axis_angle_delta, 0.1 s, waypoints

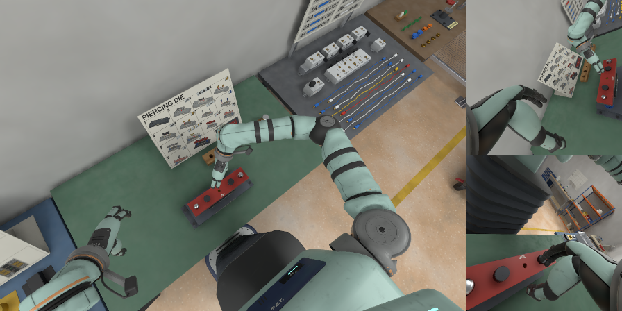R 409 -75 1040, 0 1 -100, -51 86 1, 45, tips 13 11 104, 20 69 105, 6 68 105. L 380 224 1290, 0 0 -100, -87 50 0, 66, tips 12 0 104, 20 -79 105, 5 -79 105. Base. Camera 244 64 1844, 24 -27 -93, -60 -80 8

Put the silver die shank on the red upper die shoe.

right position: 0.6 -1.8 -0.3; rotation: -0.07 0.04 -1.00 5.0; gripper: 4.5; thumb: 0.0 0.0 0.0; index: 0.0 0.0 0.0; middle: 0.0 0.0 0.0
left position: 0.0 0.0 0.0; rotation: -0.93 0.37 0.02 0.2; gripper: 6.6; thumb: 0.0 0.0 0.0; index: 0.0 0.0 0.0; middle: 0.0 -0.1 0.0
base: 0.0 0.0 0.0
